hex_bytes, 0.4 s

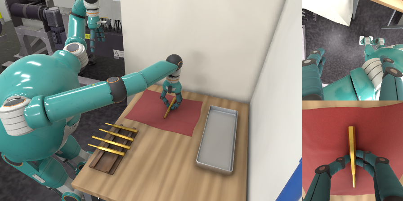R 103 687 872, 0 100 0, 93 0 -37, 9, tips 0 -13 144, 12 13 146, -12 13 146. L -274 472 1108, 0 100 -1, -12 -1 -99, 126, tips 0 75 145, 12 -74 147, -12 -74 147. Base. Camera 1583, 1 60 80, 100 -1 0

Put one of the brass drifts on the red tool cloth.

800800800800800800B1980072B8378008E28228008B781F800800800800800800000800800800800800800800800800800800800
